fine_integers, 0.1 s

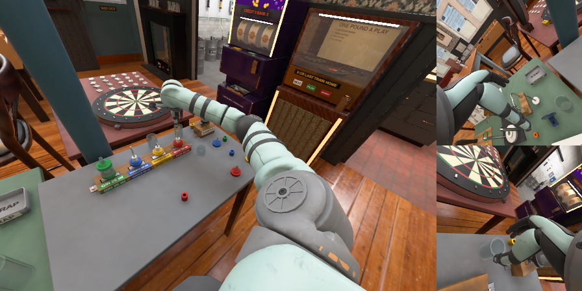R 609 -474 88, -1 0 -100, 61 -79 0, 49, tips 13 9 105, 18 70 105, 3 70 105. L 516 205 284, 0 0 -100, -100 0 0, 81, tips 13 10 103, 18 -89 104, 3 -90 105. Base. Head -52 37. Camera 118 -70 516, 40 -63 -67, -78 -61 11
60875,-47414,8774,-29731,-10117,102,4862,1276,855,10476,1802,6988,10536,306,6966,10488,51567,20475,28391,22230,-22198,-43,8060,1268,1031,10332,1783,-8903,10426,345,-8953,10525,0,0,0,-9141,6480

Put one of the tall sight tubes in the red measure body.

60789,-47410,8794,-29742,-10113,76,4865,1284,837,10475,1801,6983,10538,309,6970,10484,51595,20490,28369,22227,-22195,-36,8060,1268,1031,10332,1784,-8903,10426,345,-8953,10525,1,2,0,-9139,6480
